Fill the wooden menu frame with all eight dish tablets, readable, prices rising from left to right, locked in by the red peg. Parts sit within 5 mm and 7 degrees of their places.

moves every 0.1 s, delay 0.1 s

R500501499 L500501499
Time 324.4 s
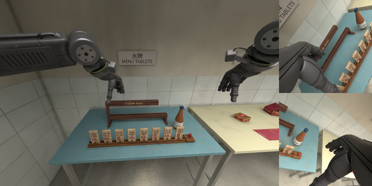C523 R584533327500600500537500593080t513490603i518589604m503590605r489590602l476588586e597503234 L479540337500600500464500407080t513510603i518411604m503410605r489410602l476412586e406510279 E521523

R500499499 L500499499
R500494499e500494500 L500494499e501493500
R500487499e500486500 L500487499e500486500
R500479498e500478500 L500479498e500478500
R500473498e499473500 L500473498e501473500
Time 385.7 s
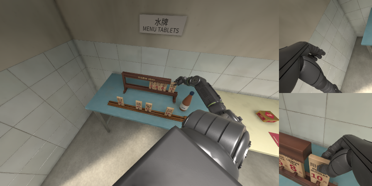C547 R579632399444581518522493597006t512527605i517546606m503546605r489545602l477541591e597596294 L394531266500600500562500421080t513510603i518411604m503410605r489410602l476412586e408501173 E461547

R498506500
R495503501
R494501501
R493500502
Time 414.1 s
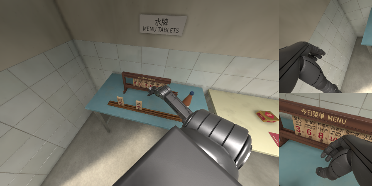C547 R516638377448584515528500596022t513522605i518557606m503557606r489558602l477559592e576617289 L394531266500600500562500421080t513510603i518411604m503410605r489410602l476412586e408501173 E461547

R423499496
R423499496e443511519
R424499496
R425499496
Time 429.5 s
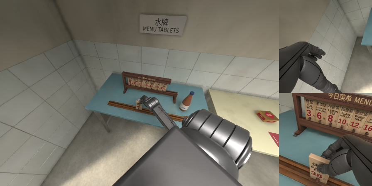C547 R504650365448584514526500597006t513529605i518548605m504549605r489547603l477544592e563626274 L394531266500600500562500421080t513510603i518411604m503410605r489410602l476412586e408501173 E461547

R500477500r501497499
R504462505t501513496r500496498e506495516
R511454513e510492524
R522454524e516488532
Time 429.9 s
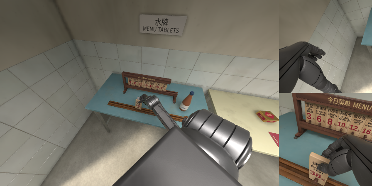C547 R505641366448584514526500597006t514530605i518549605m504548605r489546602l477544592e565625277 L394531266500600500562500421080t513510603i518411604m503410605r489410602l476412586e408501173 E461547

R532457534501499500500
R543461536
R553465531502498500500
R561469521502498500500
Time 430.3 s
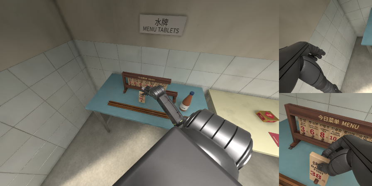C547 R514630375448584514525500597006t514530605i518549605m504548605r489546602l477544592e572620287 L394531266500600500562500421080t513510603i518411604m503410605r489410602l476412586e408501173 E461547

R568474510502498500500
R572479503502498500500
R574484500502498500500t499513496i499492498r501498499
R575489499
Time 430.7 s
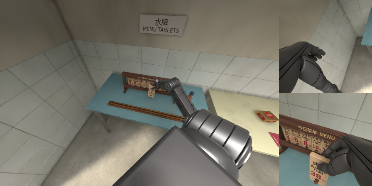C547 R538621379447583514523498597006t514530605i518549606m504548605r489546602l477544592e584613285 L394531266500600500562500421080t513510603i518411604m503410605r489410602l476412586e408501173 E461547

R576494499502499500500
R574499498502499500500
R570504498502498499500
R562508504502498499500
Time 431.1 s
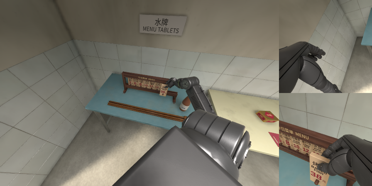C547 R559620379446583515521496598006t513530605i518549606m504548605r489546602l477544592e592608279 L394531266500600500562500421080t513510603i518411604m503410605r489410602l476412586e408501173 E461547

R553513513502498499500
R541516528
R530520542
R520519549
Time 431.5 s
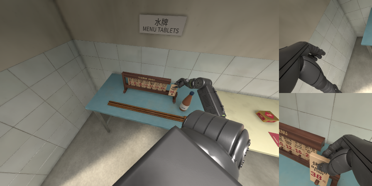C547 R577624386446583515519494598006t513530605i518549606m504548605r489546602l477544592e594605283 L394531266500600500562500421080t513510603i518411604m503410605r489410602l476412586e408501173 E461547

R513517546t498513495i499491497
R508512535
R504507520
hold
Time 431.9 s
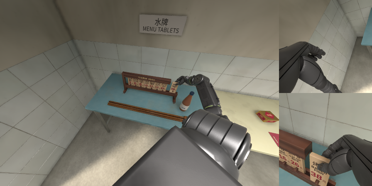C547 R581629398446583515519495598006t513530605i517549606m504548605r489546602l477544592e592602295 L394531266500600500562500421080t513510603i518411604m503410605r489410602l476412586e408501173 E461547

hold
hold
hold
R499501500501500500500
R497501499
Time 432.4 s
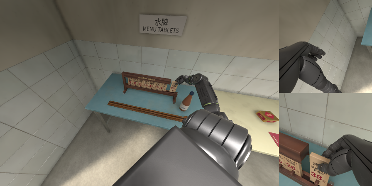C547 R581629399447583515519494598006t513530605i517549606m504548605r489546602l477544592e592602296 L394531266500600500562500421080t513510603i518411604m503410605r489410602l476412586e408501173 E461547

R496502498502499500500
R495502498
R496503498
R497504499
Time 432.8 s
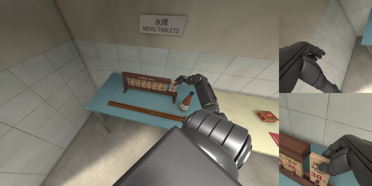C547 R579629399447583516518493598006t513530605i517549606m504548605r489546602l477544592e591603295 L394531266500600500562500421080t513510603i518411604m503410605r489410602l476412586e408501173 E461547

R498506499
R498507500
R499508500
R499508500
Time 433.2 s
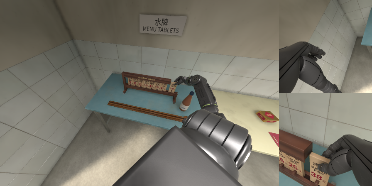C547 R579631399447583516518493598006t513530605i517549606m504548605r489546602l477544592e590603295 L394531266500600500562500421080t513510603i518411604m503410605r489410602l476412586e408501173 E461547

R499507499
R497505500
R495503501
R493501501
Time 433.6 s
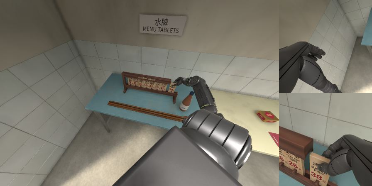C547 R578633399447583516518492598006t513530605i517549606m504548605r489546602l477544592e590604295 L394531266500600500562500421080t513510603i518411604m503410605r489410602l476412586e408501173 E461547

R493501501
R493500501
R494500501
R496500501
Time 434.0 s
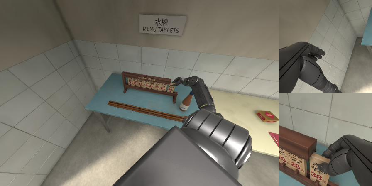C547 R576634400447583516518493598006t513530605i517549606m504548605r489546602l477544592e589604296 L394531266500600500562500421080t513510603i518411604m503410605r489410602l476412586e408501173 E461547

hold
hold
hold
R499500499t498509497i500494498m500499500r500499499
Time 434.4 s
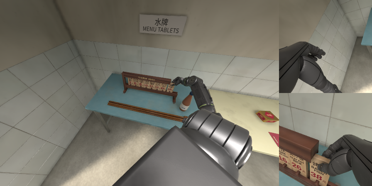C547 R575633400447583516518493598006t513530605i517549606m504548605r489547602l477544592e589604296 L394531266500600500562500421080t513510603i518411604m503410605r489410602l476412586e408501173 E461547

R498500500t499503499i500498499r500499500
R497500500t500499500i500501500m500501500r500501500
R497501500t500499500i500501500m500501500r500501500l500502500
R499501499t500498500i500502500m500502500r500502500l500503500
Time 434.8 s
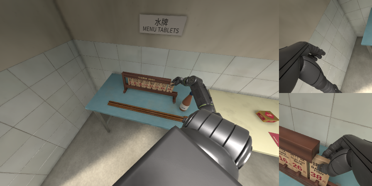C547 R574633400447583516518493598009t513528605i517550606m504549606r489548602l477544592e589604296 L394531266500600500562500421080t513510603i518411604m503410605r489410602l476412586e408501173 E461547

R503502497500501500500t500498500i500503500m500503500r500503500l500504500
R511507495498505497500t500495500i500506500m500506500r500507500l499507500
R518512493496510494500t500494500i500507500m500507500r500509500l500512500
R521515492493514490500
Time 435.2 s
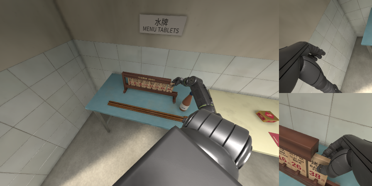C547 R578636399451585517524494597020t512523605i517556606m503556606r489555602l476554592e589605295 L394531266500600500562500421080t513510603i518411604m503410605r489410602l476412586e408501173 E461547

R521515492492517488500i500502500
R517513492491518487500
R513512492491518487500l500501500
R507513492491518487500
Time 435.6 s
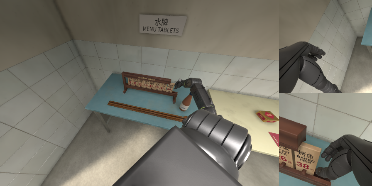C547 R583640397464592517539499592023t512521605i517557606m503557606r489558602l477559592e590605293 L394531266500600500562500421080t513510603i518411604m503410605r489410602l476412586e408501173 E461547

R502516491492517488500
R496520491494514491500
R490523491
R485520494501502501500
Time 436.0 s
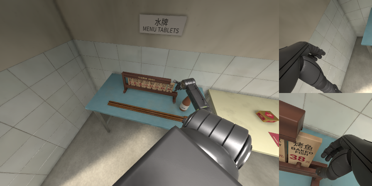C547 R583646394477596514554500584023t512521605i517557606m503557606r489558602l477559592e587608293 L394531266500600500562500421080t513510603i518411604m503410605r489410602l476412586e408501173 E461547

R480514498504497507500
R478508502507493512500e498505494
R478505504509491516500
R480504504509491517500
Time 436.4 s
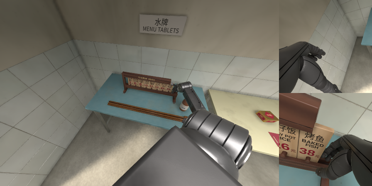C547 R576649394467593518549501587024t512521605i517558606m503557606r489558602l477559592e586610291 L394531266500600500562500421080t513510603i518411604m503410605r489410602l476412586e408501173 E461547

R483504504509492516500i501499499
R489503503507495511500
R494502501504497506500
R498500500
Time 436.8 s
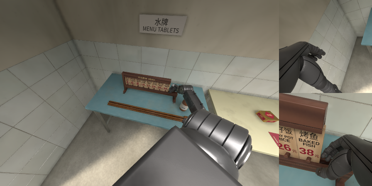C547 R571650396453585523543500590023t512521605i518557605m503557606r489558602l477559592e585611290 L394531266500600500562500421080t513510603i518411604m503410605r489410602l476412586e408501173 E461547

hold
hold
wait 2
R500495485499502499500t500496499i500505500m500504499r500504500l500505500
R500490469498503498500t500493499i501509500m500507499r500507500l500507500
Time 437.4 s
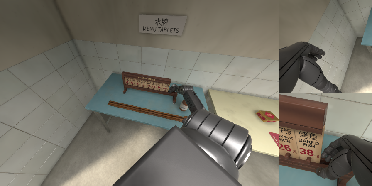C547 R571649395452585523543500590024t512521605i518558605m503558605r489558602l477560592e585611289 L394531266500600500562500421080t513510603i518411604m503410605r489410602l476412586e408501173 E461547

R497488450498505496500t500494500m500506500
R494490438498506496500i500504500
R492493431498506496500i499500500
R494496428497506496500
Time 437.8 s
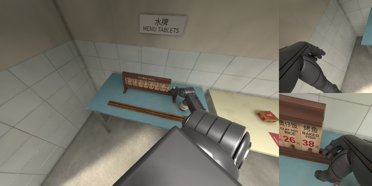C547 R570646378457587523548500588037t512515605i518565605m503564605r489565602l477566592e586614273 L394531266500600500562500421080t513510603i518411604m503410605r489410602l476412586e408501173 E461547

R502499427497506496500i500499500
R512503429497506496500
R526508434497506496500
R538512442497506496500
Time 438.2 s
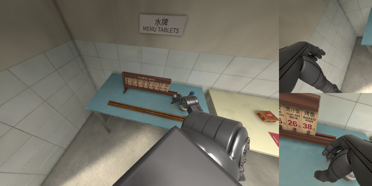C547 R572646356463590524554500584037t512515605i518564605m503564605r489565602l477566592e584614251 L394531266500600500562500421080t513510603i518411604m503410605r489410602l476412586e408501173 E461547

R550517452497505496500e510476454
R557519463497505496500e514474466
R561521472498504497500
R559520478498504497500
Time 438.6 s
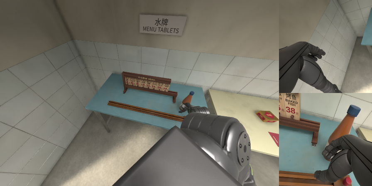C547 R589651343468592523559500581037t512515605i518564605m503564605r489565602l477566592e588607238 L394531266500600500562500421080t513510603i518411604m503410605r489410602l476412586e408501173 E461547

R552517483
R542513487
R527509492
hold
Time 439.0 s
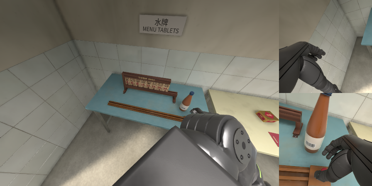C547 R602656338470593523560500580037t512515605i518564605m503564605r489565602l477566592e592601236 L394531266500600500562500421080t513510603i518411604m503410605r489410602l476412586e408501173 E461547

hold
hold
hold
hold
hold
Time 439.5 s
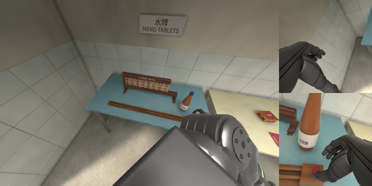C547 R605656337470593523560500580037t512515605i518564605m503564605r489565602l477566592e593601236 L394531266500600500562500421080t513510603i518411604m503410605r489410602l476412586e408501173 E461547

hold
R499502500
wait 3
R498512500
R497523500
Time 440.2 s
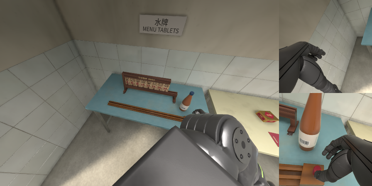C547 R604658337470593523560500580037t512515605i518564605m503564605r489565602l477566592e592601236 L394531266500600500562500421080t513510603i518411604m503410605r489410602l476412586e408501173 E461547

R496530500
R497528501
R498520500
hold
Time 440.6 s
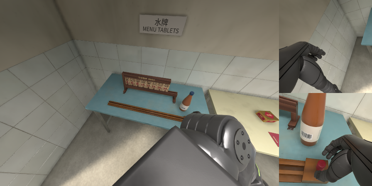C547 R603666337470593523560500580037t512515605i518564605m503564605r489565602l477566592e590605238 L394531266500600500562500421080t513510603i518411604m503410605r489410602l476412586e408501173 E461547

hold
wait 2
Rt500504500i500498500m500497500r500497500l500498500
Rt500506500i500495500m500495500r500495500l500495500
Rm500495500r500494500
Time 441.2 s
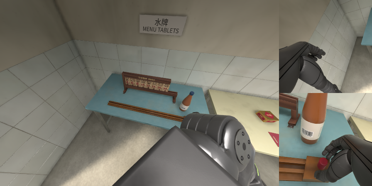C547 R603667337470593523560500580034t512516605i518563605m503563605r489564602l477565592e590605238 L394531266500600500562500421080t513510603i518411604m503410605r489410602l476412586e408501173 E461547

Rt500506500i500496500m500495500r500494500l500495500
Rt500505500i500496500m500495500r500494500l500495500
Rt500505500i500496500m500495500r500494500l500495500
Rt500505500i500496500m500495500r500494500l500495500
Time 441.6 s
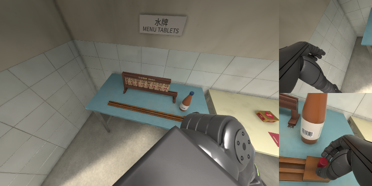C547 R603667337470593523560500580021t512523605i518558605m503556605r489556602l477558592e590605238 L394531266500600500562500421080t513510603i518411604m503410605r489410602l476412586e408501173 E461547

Rt500505500i500496500m500495500r500494500l500495500
Rt500506500i500496500m500495500r500494500l500494500
Rt500501499i500496500m500499499r500494500l500494500
Rt500504499i500499500m500498499r500497500
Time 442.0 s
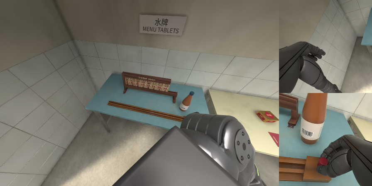C547 R603667337470593523560500580014t513526605i518554605m503552606r489548603l476551592e590605238 L394531266500600500562500421080t513510603i518411604m503410605r489410602l476412586e408501173 E461547

Rt501510497i500497499m500497499
Rt501516495i499495498m500496498
Rt501517494i499493497m500494498
R500498500
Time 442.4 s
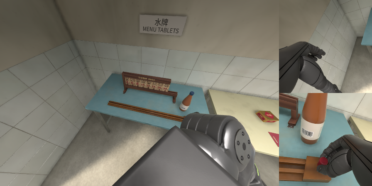C547 R603667337470593523560500580012t513528604i518554605m503553606r489547603l476549592e590605238 L394531266500600500562500421080t513510603i518411604m503410605r489410602l476412586e408501173 E461547

R500486500i500491498
R500471500i500491498
R498458501t501514495m501493497
R492452503
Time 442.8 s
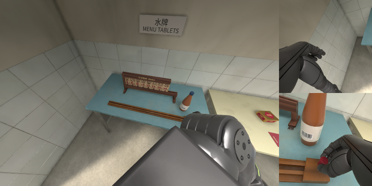C547 R603659337470593523561500580012t513529604i518554606m503553606r489547603l476549592e591603237 L394531266500600500562500421080t513510603i518411604m503410605r489410602l476412586e408501173 E461547

R479456506500497500500
R464465511500494501500
R451474517500491501500
R444479523500490500500
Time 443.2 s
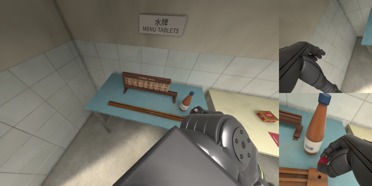C547 R596648340470593522558500582012t513529604i518554606m503553606r489547603l476549592e592602237 L394531266500600500562500421080t513510603i518411604m503410605r489410602l476412586e408501173 E461547

R443482532500489500500
R446484540500488500500e507512546
R454487550500488501500e511509558
R464490557500487501500
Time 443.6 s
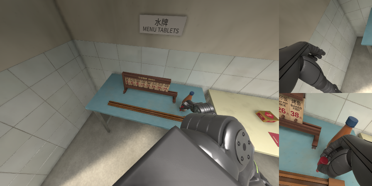C547 R578642350467593517547500588012t513529604i518554606m503553606r489547603l476549592e594606250 L394531266500600500562500421080t513510603i518411604m503410605r489410602l476412586e408501173 E461547

R476494564500488500500
R487498568501488500500
R497501570501488500500
R505504570501489500500t500513496i499491497
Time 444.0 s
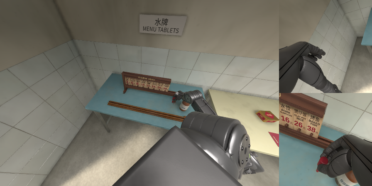C547 R570640370465593513535501594012t513529604i518554606m503553606r489547603l476549592e597605272 L394531266500600500562500421080t513510603i518411604m503410605r489410602l476412586e408501173 E461547

R509506568501492500500
R511508563
R511509553501498500500
R509509541
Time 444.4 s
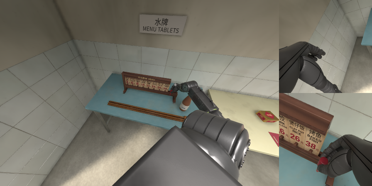C547 R572642391463593509526501597012t512528605i518553605m503553605r489547603l476549592e595600292 L394531266500600500562500421080t513510603i518411604m503410605r489410602l476412586e408501173 E461547

R507506526
hold
hold
hold
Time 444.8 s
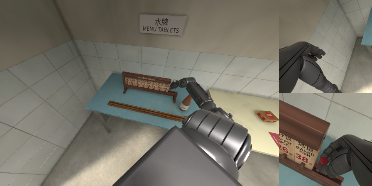C547 R574643400463593509526500597012t512528605i518553605m503553605r489547603l476549592e593599298 L394531266500600500562500421080t513510603i518411604m503410605r489410602l476412586e408501173 E461547

hold
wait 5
R499500498501500498500
R497501497504500494500
R496502496505500492500
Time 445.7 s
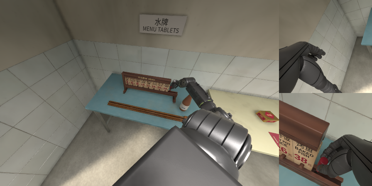C547 R574643400465593511526499597012t512528605i518553605m503553605r489547603l476549592e593599298 L394531266500600500562500421080t513510603i518411604m503410605r489410602l476412586e408501173 E461547

R496503497
R498504498
R499506499
R500507499
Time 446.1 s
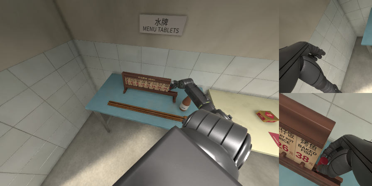C547 R574644399470595514526494596012t512528605i518553605m503553605r489547603l476549592e592600297 L394531266500600500562500421080t513510603i518411604m503410605r489410602l476412586e408501173 E461547

R500508499
R500508499
R500509499
R500511499
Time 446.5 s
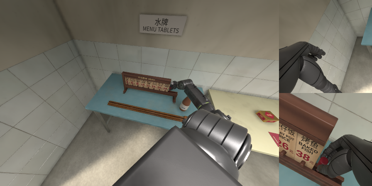C547 R574646399470594514526494596012t512528605i518553605m503552605r489547603l476549592e592601297 L394531266500600500562500421080t513510603i518411604m503410605r489410602l476412586e408501173 E461547

R500511499
R500511499
R500510499
R500510499
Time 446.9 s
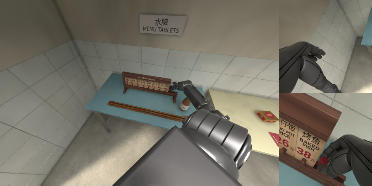C547 R573649399470594514526494596012t512528605i518553605m503552605r489547603l476549592e591602297 L394531266500600500562500421080t513510603i518411604m503410605r489410602l476412586e408501173 E461547

R501510499
R501511499
R501510499
hold
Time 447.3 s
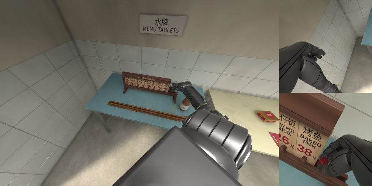C547 R574651399470594514526494596012t512528605i518553605m503552605r489547603l476549592e590603297 L394531266500600500562500421080t513510603i518411604m503410605r489410602l476412586e408501173 E461547

R500505499
hold
hold
Rt501511497i500493498m500495499
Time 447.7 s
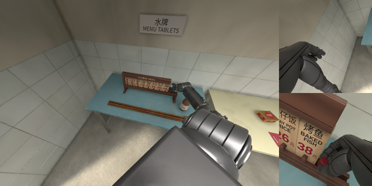C547 R574652399470594514526494596012t512528605i518553605m503553606r489547603l476549592e590603297 L394531266500600500562500421080t513510603i518411604m503410605r489410602l476412586e408501173 E461547

Rt500504499i500497499m500498499
Rt500499500i500501500m500501500
Rt500499500r500502500l500502500
Rt500498500i500502500m500502500r500503500l500503500
Rt500498500i500502500m500502500r500504500l500504500
Rt500494500i500505500m500505500r500506500l500506500
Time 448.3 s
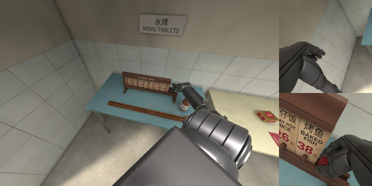C547 R574653399470595514526494596018t512525605i518556605m503555605r489550603l476552592e590603297 L394531266500600500562500421080t513510603i518411604m503410605r489410602l476412586e408501173 E461547

Rt500493500i500507500m500506500r500509500l499510500
Ri500504500m500504500r500509500l500508500
Ri500501500l501506500
hold
